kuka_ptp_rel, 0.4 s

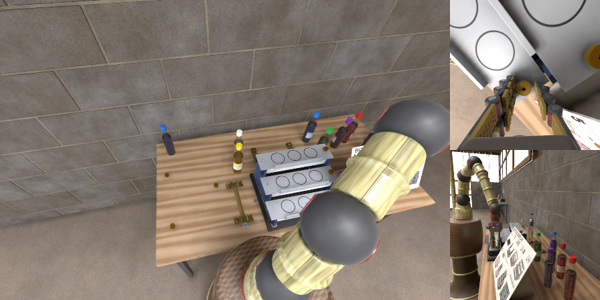R joints 76 18 40 88 0 33 -112, 162 -532 851, -1 0 -100, 59 -81 0, 33. Torso joints 229. Base. Camera 39 146 1716, 55 -31 -77, -50 -87 0

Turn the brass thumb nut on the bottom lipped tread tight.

PTP_REL {A1 0.01, A2 -0.01, A3 0.01, A4 0.02, A5 0.00, A6 -0.01, A7 -1.41}
GRIP(12.0)
